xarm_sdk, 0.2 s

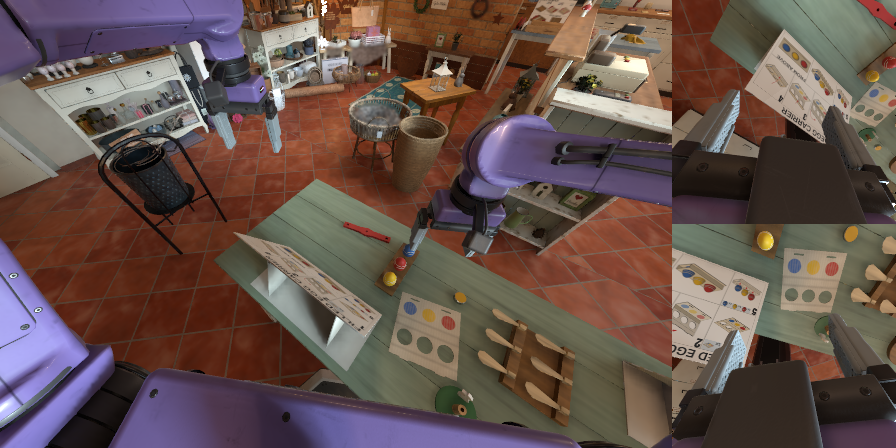R 392 -162 1162, 0 0 -100, 0 -100 0, 94. L 535 244 1262, 0 0 -100, 0 -100 0, 94. Base. Camera 126 10 1530, 62 8 -78, 13 -99 0
right.set_servo_cartesian([392.0, -162.2, 1161.7, -179.9, 0.0, 0.1])
right.set_gripper_position(850)
left.set_servo_cartesian([534.7, 244.0, 1262.4, 180.0, -0.1, 0.0])
left.set_gripper_position(850)
base.move(0.0, 0.0, 0.0)

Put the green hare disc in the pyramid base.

right.set_servo_cartesian([391.3, -163.4, 1161.5, -180.0, -0.1, 0.1])
left.set_servo_cartesian([534.0, 242.9, 1262.3, 180.0, -0.1, 0.0])
base.move(0.0, 0.0, -7.2)
